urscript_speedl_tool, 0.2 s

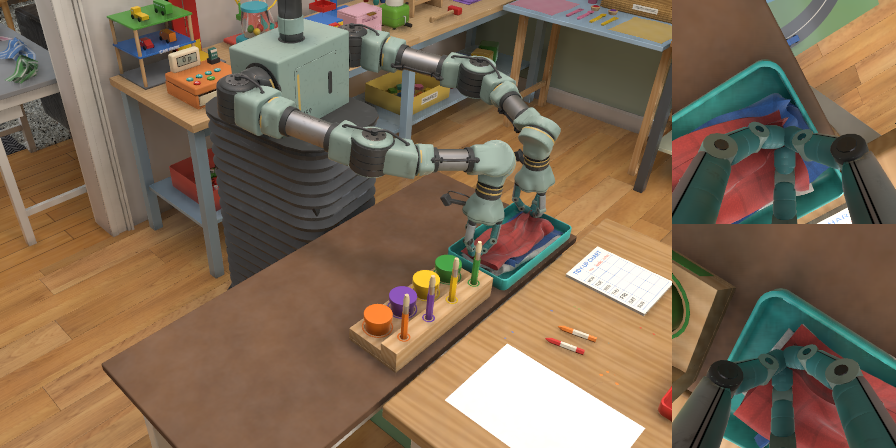R 323 972 1237, -12 99 -11, 70 16 69, 0, tips 0 -5 147, 8 2 147, -7 2 147. L 494 963 1385, 11 99 10, 71 -15 69, 0, tips 0 6 145, 6 -3 143, -9 -4 143. Base. Camera 1009, -1 59 81, 100 1 0

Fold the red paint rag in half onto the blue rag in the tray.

speedl(in_tool([0.005, -0.001, 0.001, 0.00, 0.00, 0.00]), a=5) # right
rq_move(225) # right
set_thumb([0.000, -0.048, 0.030]) # right
set_index([0.050, 0.029, 0.044]) # right
set_middle([-0.049, 0.032, 0.042]) # right
speedl(in_tool([0.007, -0.004, -0.001, 0.00, 0.00, 0.00]), a=5) # left
rq_move(255) # left
set_thumb([0.000, 0.033, 0.011]) # left
set_index([0.035, -0.021, 0.025]) # left
set_middle([-0.029, -0.017, 0.019]) # left
set_base([0.000, 0.000, 0.00])
